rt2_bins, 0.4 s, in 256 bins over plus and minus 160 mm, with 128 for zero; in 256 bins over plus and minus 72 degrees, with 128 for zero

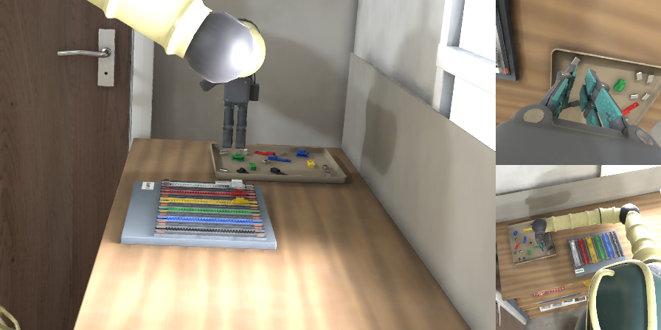R 705 -195 82, 0 0 -100, 62 78 0, 18. Base. Camera -390 -1676 509, 59 77 -26, 80 -59 6

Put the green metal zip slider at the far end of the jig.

0 171 188 114 127 128 126 213 128 128 128
